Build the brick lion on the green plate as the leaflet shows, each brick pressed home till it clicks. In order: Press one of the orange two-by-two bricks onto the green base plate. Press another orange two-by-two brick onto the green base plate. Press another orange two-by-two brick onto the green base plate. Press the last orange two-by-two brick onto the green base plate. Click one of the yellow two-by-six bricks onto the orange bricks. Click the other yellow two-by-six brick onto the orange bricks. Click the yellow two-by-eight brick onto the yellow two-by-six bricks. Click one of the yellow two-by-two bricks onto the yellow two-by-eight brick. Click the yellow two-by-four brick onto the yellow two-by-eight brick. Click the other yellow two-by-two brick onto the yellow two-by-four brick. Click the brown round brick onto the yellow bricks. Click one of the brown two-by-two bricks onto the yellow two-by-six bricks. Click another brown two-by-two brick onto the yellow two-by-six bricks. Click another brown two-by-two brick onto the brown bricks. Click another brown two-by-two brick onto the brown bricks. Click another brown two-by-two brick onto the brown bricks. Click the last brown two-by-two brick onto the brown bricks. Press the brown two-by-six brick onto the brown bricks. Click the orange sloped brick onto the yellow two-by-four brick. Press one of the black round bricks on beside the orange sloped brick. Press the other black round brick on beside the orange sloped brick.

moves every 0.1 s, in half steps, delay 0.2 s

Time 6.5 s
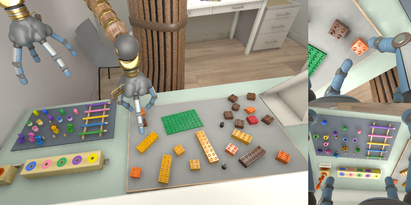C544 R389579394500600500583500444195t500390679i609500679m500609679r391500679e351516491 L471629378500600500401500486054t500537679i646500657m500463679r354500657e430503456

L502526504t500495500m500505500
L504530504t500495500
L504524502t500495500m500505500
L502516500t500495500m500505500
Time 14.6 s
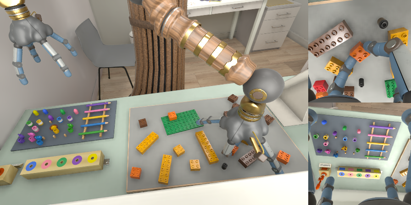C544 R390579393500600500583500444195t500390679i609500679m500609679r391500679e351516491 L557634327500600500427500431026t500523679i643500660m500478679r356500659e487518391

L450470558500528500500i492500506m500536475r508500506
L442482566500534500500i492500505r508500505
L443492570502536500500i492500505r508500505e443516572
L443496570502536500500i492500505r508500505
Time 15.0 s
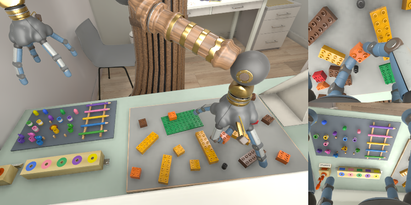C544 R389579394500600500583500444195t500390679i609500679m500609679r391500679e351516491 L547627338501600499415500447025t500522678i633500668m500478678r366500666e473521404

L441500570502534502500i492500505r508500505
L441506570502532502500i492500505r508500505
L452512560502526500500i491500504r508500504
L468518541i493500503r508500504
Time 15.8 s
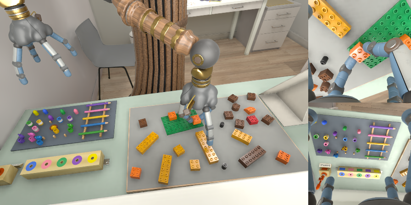C544 R389579394500600500583500444195t500390679i609500679m500609679r391500679e351516491 L530630358500600499403500476025t500522678i616500676m500478678r384500676e460524427

hold
hold
hold
L498498504
hold
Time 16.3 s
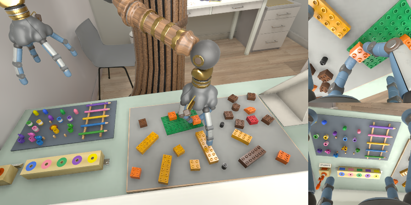C544 R389579394500600500583500444195t500390679i609500679m500609679r391500679e351516491 L530631358500600499403500476025t500522678i615500677m500478678r384500676e460524427

hold
hold
Li511500494r490500494
Li513500493r488500494
Li513500493r488500493
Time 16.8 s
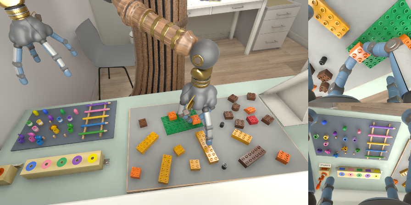C544 R389579394500600500583500444195t500390679i609500679m500609679r391500679e351516491 L529630359500600499403500476025t500522678i616500676m500478678r383500676e459524427

Li511500493r489500493
Li510500493r491500494
Li509500493r491500493
Li508500493r492500493
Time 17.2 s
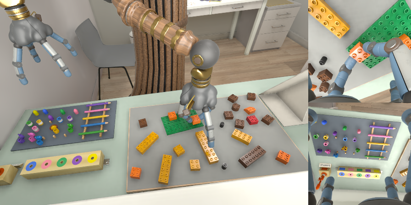C544 R389579394500600500583500444195t500390679i609500679m500609679r391500679e351516491 L529630359500600499403500476025t500522678i630500668m500478678r370500668e459524427

Lr494500495
hold
hold
L502506498
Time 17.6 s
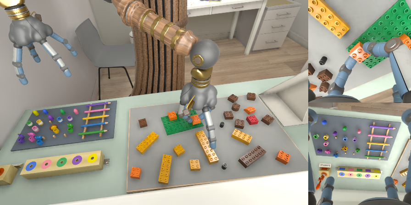C544 R389579394500600500583500444195t500390679i609500679m500609679r391500679e351516491 L529630359500600499403500476025t500522678i638500662m500478678r360500661e459524427

L502512496
L502512498
L502510500500500502500
L500510502
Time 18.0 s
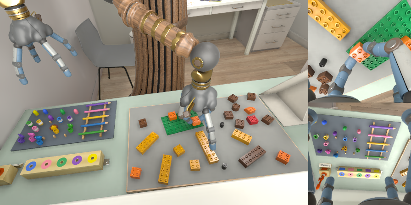C544 R389579394500600500583500444195t500390679i609500679m500609679r391500679e351516491 L529632358500600500403500476025t500522678i638500662m500478678r360500661e460524427

L500508504
L502502506
L504500508
L502500504
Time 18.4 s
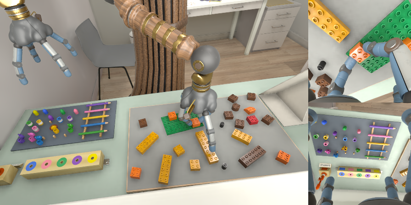C544 R389579394500600500583500444195t500390679i609500679m500609679r391500679e351516491 L530634358499600500403499476025t500522678i638500662m500478678r360500661e461525426

L498500498
L498502500
L500504502
L502512502
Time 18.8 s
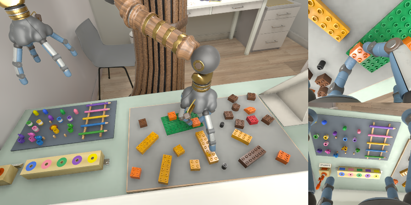C544 R389579394500600500583500444195t500390679i609500679m500609679r391500679e351516491 L530634358499600500403499476025t500522678i638500662m500478678r360500661e461525426

L502516502
L502514504
Li502500499
hold
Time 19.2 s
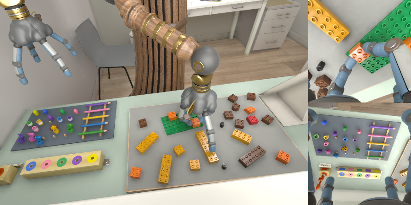C544 R389579394500600500583500444195t500390679i609500679m500609679r391500679e351516491 L530635358499600499403499476024t500522678i638500662m500478678r360500661e462525426

hold
L502508502t500487493m500520489
L502502502t500499500i498500501m500501500
Lt500501500m500499500
L500500502t500501500m500498500
Lt500502499m500498500
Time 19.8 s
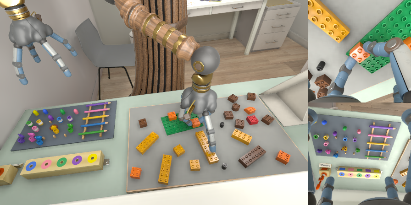C544 R389579394500600500583500444195t500390679i609500679m500609679r391500679e351516491 L530635358499600500403499476026t500524679i639500661m500477678r360500661e462525426

L500496502t500502499i501500500m500497500
L500480502t500509500i503500499m500490500r497500499
L494464496500502500500t500512500i501500500m500487500r499500500
L477458483t500509501i504500498m500490501r499500500
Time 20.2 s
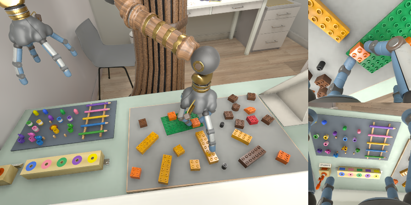C544 R389579394500600500583500444195t500390679i609500679m500609679r391500679e351516491 L530634358499600500403499476032t500526678i639500661m500474678r360500660e462525426

L459462468500504500500i505500497r498500499
L440474452500510500500
L430486443500516498500r497500498
L426496439500518498500
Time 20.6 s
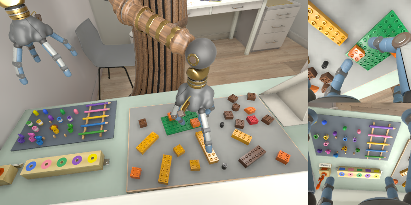C544 R389579394500600500583500444195t500390679i609500679m500609679r391500679e351516491 L521626351499600500402499480053t500537679i645500658m500463679r356500659e456521425

L426500439500518500500i501500500
L424502439500518502500
L424502439498518500500
L424502437498518500500
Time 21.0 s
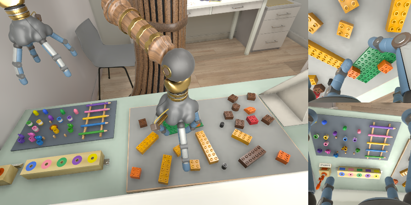C544 R389579394500600500583500444195t500390679i609500679m500609679r391500679e351516491 L507626339500600501400500492054t500537679i646500657m500463679r354500658e455519423

L424502439498518500500
L426502439498518500500
L426502439498518502500
L426502441498516502500
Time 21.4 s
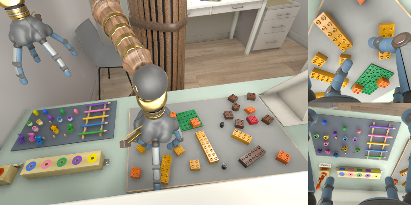C544 R389579394500600500583500444195t500390679i609500679m500609679r391500679e351516491 L488627323501600501400501508054t500537679i646500657m500463679r354500658e456516414

L430504445498514502500
L446504456e512478454
L467504471e511482464
L481502487e509490480
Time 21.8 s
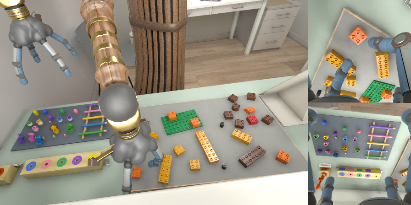C544 R389579394500600500583500444195t500390679i609500679m500609679r391500679e351516491 L474628312500600501402500518054t500537679i646500657m500463679r354500658e458513406

L496500500498500500500
hold
hold
hold
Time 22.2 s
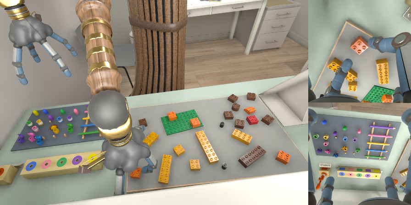C544 R389579394500600500583500444195t500390679i609500679m500609679r391500679e351516491 L471629309500600500402500518054t500537679i646500657m500463679r354500658e459510402

hold
L500514504t500495500m500506500
L500528506
L502532506t500495500m500506500
L502524502t500495500m500506499
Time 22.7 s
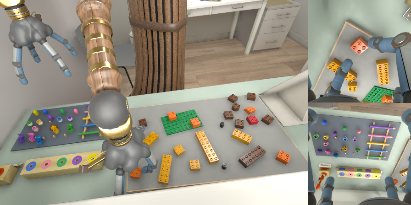C544 R389579394500600500583500444195t500390679i609500679m500609679r391500679e351516491 L470631310500600500402500518049t500534679i646500657m500465679r354500658e461512402

L500514502t500495500m500506500
L500504502t500495500m500506500
L502500502t500495500m500505500
Lt500495500m500506500
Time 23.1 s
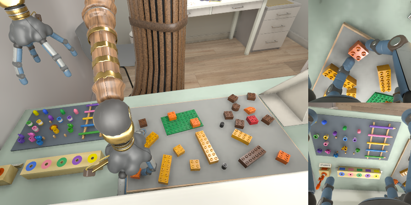C544 R389579394500600500583500444195t500390679i609500679m500609679r391500679e351516491 L471636310500600500402500518037t500529679i646500657m500472679r354500658e463512400

Lt500495500m500506500
L500494504t500496498i499500501m500507497
L504478508t500486492i495500504m500521487r506500505
L511462514500502500500t500477485i493500506m500534476r508500506
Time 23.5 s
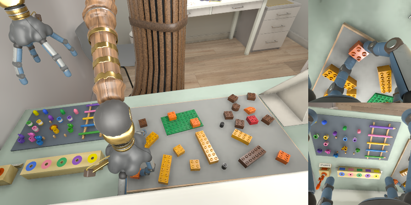C544 R389579394500600500583500444195t500390679i609500679m500609679r391500679e351516491 L471636310500600500402500518028t500524680i646500657m500476680r354500658e464512400

L527458533500512500500t500474483i492500506m500536474r508500506
L544464554500522500500t500474484i492500506m500536475r508500506e474514555
L554476564500530500500i492500506r508500506e484524559
L555486566502534500500i492500505r508500505e498530558
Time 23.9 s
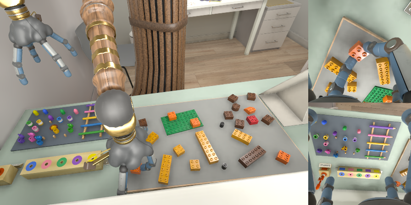C544 R389579394500600500583500444195t500390679i609500679m500609679r391500679e351516491 L473630313500600500402500521025t500523678i640500663m500478678r361500663e458513407

L557494566502536500500i492500505r508500505e510536556
L557498566502536500500i492500505r508500505e516536557
L559500566502536498500i492500505r508500505e522536557
L557498566502536500500i491500505r508500505e526534557
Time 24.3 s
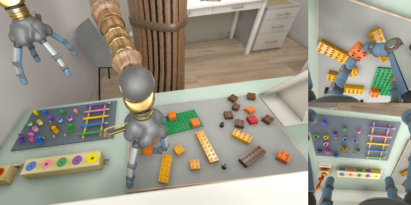C544 R389579394500600500583500444195t500390679i609500679m500609679r391500679e351516491 L485626327500600499410500544025t500523678i630500669m500478678r370500669e456520421

L557496566502536500500i492500504r509500504e530534557
L557496566502536500500e534534557
L557498566502536500500i495500502r505500502e534530555
L557498566502536500500
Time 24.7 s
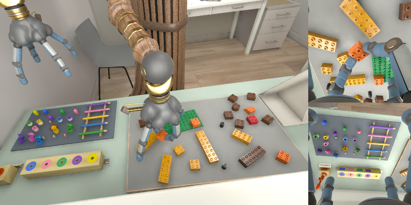C544 R389579394500600500583500444195t500390679i609500679m500609679r391500679e351516491 L497626341500600499426501567024t500522678i621500675m500478678r380500675e462528436

L554496564502536500500
L554496564502536500500
L556498564502536500500
L557502566502534500500
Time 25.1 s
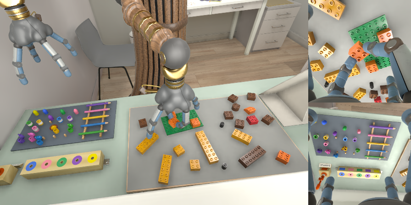C544 R389579394500600500583500444195t500390679i609500679m500609679r391500679e351516491 L511625356500600499451501587024t500522678i616500677m500478678r384500677e470535452

L555514566502528500500
L550524560502522500500
L536534541502512500500
L519538521
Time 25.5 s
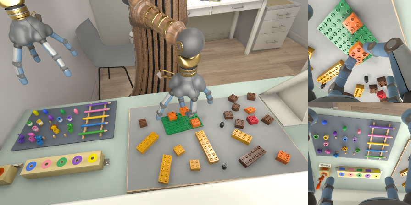C544 R389579394500600500583500444195t500390679i609500679m500609679r391500679e351516491 L521626369500600499471501596024t500522678i616500677m500478678r385500677e472536459

L508524508
hold
L500498502
hold
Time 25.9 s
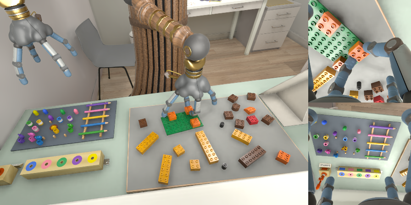C544 R389579394500600500583500444195t500390679i609500679m500609679r391500679e351516491 L526633374499600500476500597024t500522678i616500677m500478678r385500677e474537460

L500500502
L500502502
L498504500
L498506500502500500500
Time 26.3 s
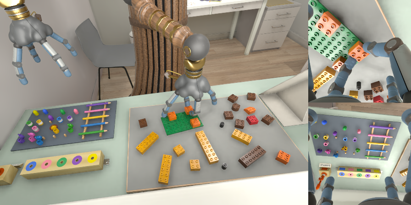C544 R389579394500600500583500444195t500390679i609500679m500609679r391500679e351516491 L526633374500600500476500597024t500522678i616500677m500478678r385500677e474537460

L502506502
L506502500e512506502
L506500498
L502500502
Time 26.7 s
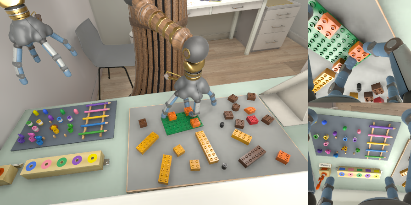C544 R389579394500600500583500444195t500390679i609500679m500609679r391500679e351516491 L526634374500600501476499597024t500523678i616500677m500478678r385500677e475537460

L498500506
L498502504
L500504500
L502510500
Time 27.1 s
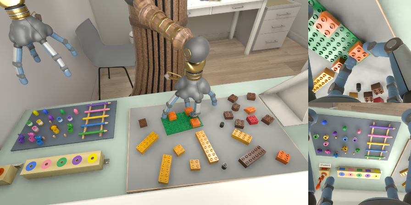C544 R389579394500600500583500444195t500390679i609500679m500609679r391500679e351516491 L526634374500600501476499597024t500522678i616500677m500478678r385500677e475538460

L500516500
L500516500
hold
hold
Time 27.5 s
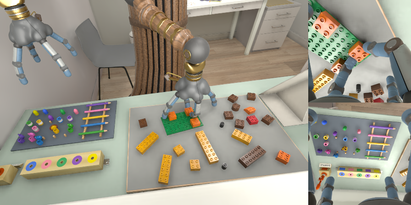C544 R389579394500600500583500444195t500390679i609500679m500609679r391500679e351516491 L526635374500600501476499597024t500523678i616500677m500479678r385500677e476538460

L500506500t500487493m500519490
L500504500t500499500m500501500
L500502500t500501500m500499500
Lt500501500m500498500
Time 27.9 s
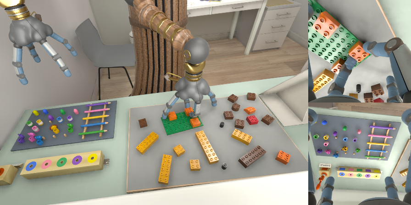C544 R389579394500600500583500444195t500390679i609500679m500609679r391500679e351516490 L526635374500600501476499597025t500523678i616500677m500478678r385500677e476538460

L500502502t500501499m500498500
L502496502t500502499m500497500
L504480500t500509499i512500494m501489500r487500494
L510462494500502500500t500513500i517500491m501486500r483500491
L527456481500506500500t500509501i517500490m500489501r483500490
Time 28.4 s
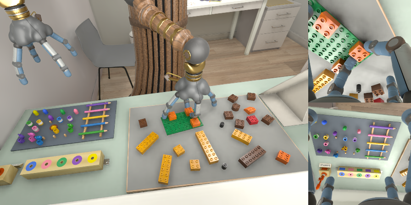C544 R389579394500600500583500444195t500390679i609500679m500609679r391500679e351516491 L526635374500600501476499597031t500526678i616500677m500476678r385500677e475538460

L547462466500510500500i516500489m500494501r484500489e555520482
L566476451500520500500i514500490r486500490e591530475
L578490441500530500500t500499500r489500492e619532470
L582498437498536502500i506500495r494500495e633528465
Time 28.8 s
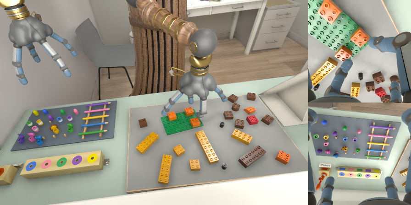C544 R389579394500600500583500444195t500390679i609500679m500609679r391500679e351516491 L532627370500600501480499598054t500537679i634500667m500464679r366500667e480540458

L580500437498536502500i502500498e633520463
L570500447498530502500r499500499e623510471
L557502462498524502500r497500497
L549502466498522502500i501500499
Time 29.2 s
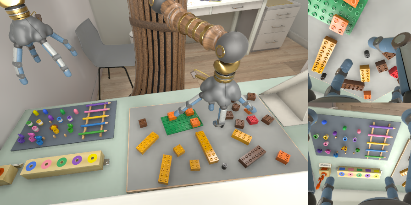C544 R390579394500600500583500444195t500390679i609500679m500609679r391500679e351516491 L548626356501600501505499600054t500537679i644500659m500463679r356500660e507545451

L551502464498524502500
L557502460496526502500
L560500454496526502500e607472460
L568500447498530502500e602462446
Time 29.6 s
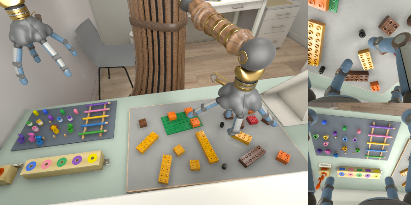C544 R389579394500600500583500444195t500390679i609500679m500609679r391500679e351516491 L562627346501600502525498597054t500537679i646500658m500463679r357500660e543543446

L574500439498534502500e600454434
L580500437496536502500e589448427
L580500437496534502500e575444423
L580498439498530500500e561440416
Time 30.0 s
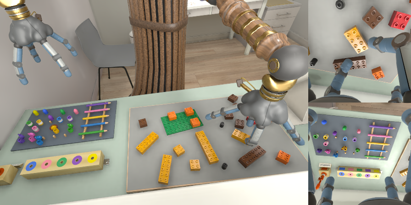C544 R390579394500600500583500444195t500390679i609500679m500609679r391500679e351516491 L575627336500600502544498590054t500537679i646500657m500463679r357500660e559536436

L574500441498526500500e545442414
L558502452496516500500e525452427
L539502469
L520500487
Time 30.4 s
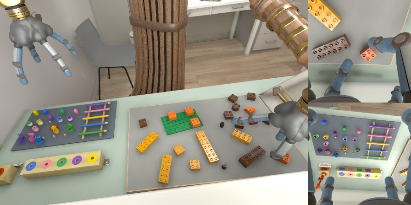C544 R390579394500600500583500444195t500390679i609500679m500609679r391500679e351516491 L592628322500600502564499577054t500537679i646500657m500463679r357500660e573523418

hold
hold
hold
hold
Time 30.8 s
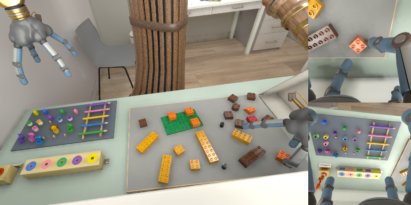C544 R389579394500600500583500444195t500390679i609500679m500609679r391500679e351516491 L598629317500600500566500575054t500537679i646500657m500463679r357500660e575519412

hold
L494514504t500495500m500505500r497500497
L492528508500498500500
L494530508t500495500
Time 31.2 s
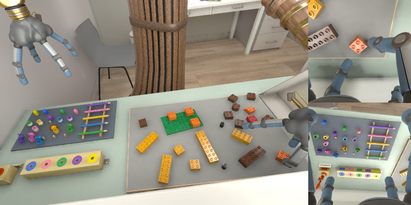C544 R390579394500600500583500444195t500390679i609500679m500609679r391500679e351516491 L597630317500600500566500575052t500536679i646500657m500464679r357500660e574519411

L498522506t500495500m500505500r497500497
L500512502t500495500m500505500
L500504502t500495500m500505500
Lt500495500m500505500
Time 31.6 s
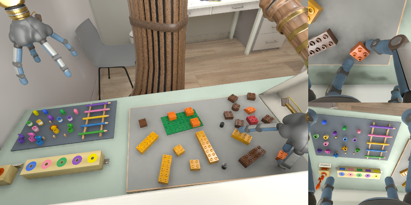C544 R389579394500600500583500444195t500390679i609500679m500609679r391500679e351516491 L597636318500600501565500576041t500530679i646500657m500469679r357500661e573519409

L498500504t500495500m500505500
L498498504t500495500m500505500
L498492504t500495500m500505500
L498474504t500495497i499500501m500508496r497500497
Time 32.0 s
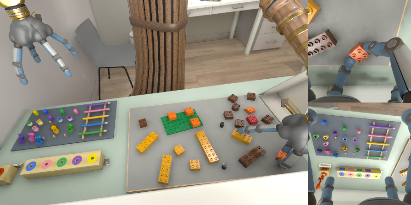C544 R390579394500600500583500444195t500390679i609500679m500609679r391500679e351516491 L597637318500600500565500576030t500524679i646500657m500474679r358500661e572519408

L494458506500498500500t500485491i494500505m500523487r500500499
L473456515500494500500t500477485i492500506m500535476r503500503
L447464524500486500500t500474483i492500506m500537474r506500505e482534549
L421480535500476500500i492500506r506500505e462546553
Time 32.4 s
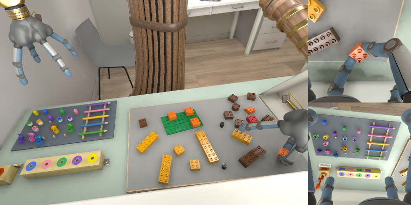C544 R390579394500600500583500444195t500390679i609500679m500609679r391500679e351516491 L594630319500600500564500577025t500521678i641500661m500477679r361500664e574521415

L403492542500468500500i492500506r507500505e448550554
L398498544500466500500i492500505r506500504e440550552
L398500544500464502500i492500505r504500503e432546549
L398500546502464502500i492500505r505500503e426542545
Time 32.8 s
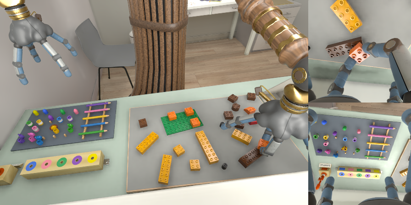C544 R389579394500600500583500444195t500390679i609500679m500609679r391500679e351516491 L578627326500600499548500587025t500521678i633500667m500477678r367500669e567530425

L398500546502464500500i492500505e420538543
L398498546502466500500i491500505r502500501e413534541
L398498546502466500500i491500504r503500501
L398498544500464500500i493500503r504500502
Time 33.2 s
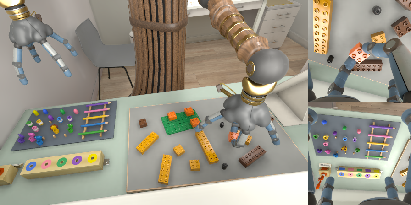C544 R390579394500600500583500444195t500390679i609500679m500609679r391500679e351516491 L556627335500600500523501597025t500521678i624500673m500477678r373500672e550540437

L398500544500464500500
L398500544502466500500t500475485r505500503
L402498544502468500500e377502531
L404500544500472498500e385494532
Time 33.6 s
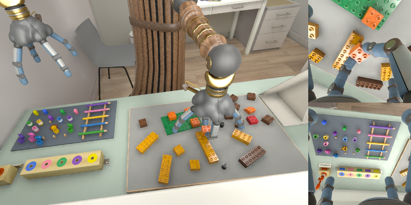C544 R389579394500600500583500444195t500390679i609500679m500609679r391500679e351516491 L534627344499600499496501600025t500521678i616500676m500477678r377500674e526545447

L406504544502476498500e401490534
L431512533502484498500e437490522
L461522519e472494511
L484518509
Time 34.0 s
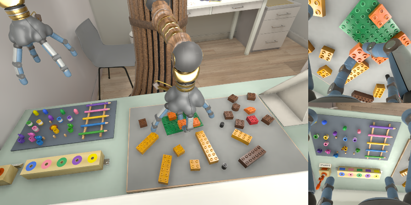C544 R389579394500600500583500444195t500390679i609500679m500609679r391500679e351516491 L512628353500600500475500597025t500521678i616500677m500477678r380500676e496544455

hold
hold
hold
Lt500475484i508500495r494500496
